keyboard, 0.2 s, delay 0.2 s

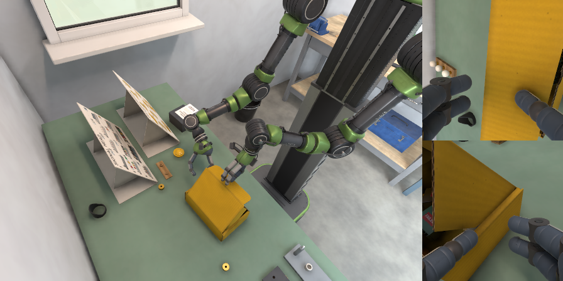R 21 930 586, -9 53 -85, -99 0 11, 29, tips 0 -23 145, 12 23 146, -12 23 146. L 138 823 496, -50 74 -45, 55 67 49, 43, tips 0 31 146, 12 -29 146, -12 -29 146. Base. Camera 1829, 6 76 64, 100 -8 0

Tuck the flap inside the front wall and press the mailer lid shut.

R> f3 s1 L> a1 f9 s1
